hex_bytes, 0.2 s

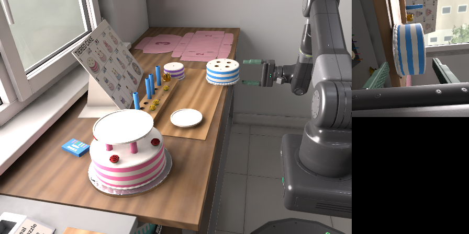R 275 572 1247, -97 0 23, 0 -100 0, 86. Base. Camera 612, -3 53 84, 100 6 0

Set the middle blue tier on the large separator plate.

8047F98C480080080037B800800800
